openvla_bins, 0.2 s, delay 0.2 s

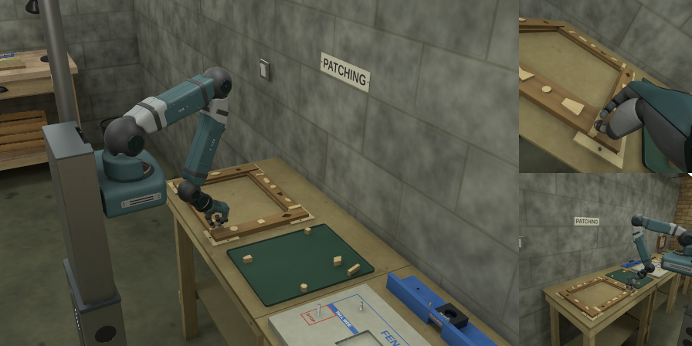R -154 185 1901, -10 77 63, 90 -20 40, 0, tips 17 36 123, 16 59 124, 6 44 68. Base. Camera 1073, 0 -89 -46

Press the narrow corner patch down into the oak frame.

130 115 122 128 128 128 11 129 124 128 128 131 128 128 128 130 128 128 128
